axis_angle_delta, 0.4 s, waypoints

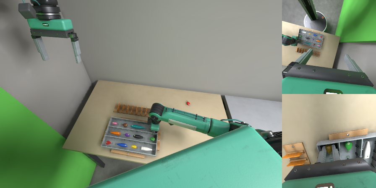R 434 -221 862, -1 0 -100, -89 46 1, 20. L 583 115 1380, -24 14 -96, 41 91 3, 110. Base. Head -19 50. Camera 128 -26 1647, 60 -21 -77, -32 -95 0

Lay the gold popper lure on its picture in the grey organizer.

right position: -0.1 0.0 -0.4; rotation: 0.68 -0.73 0.01 0.4; gripper: 2.6
left position: 0.0 0.0 0.0
base: 0.0 0.0 0.0
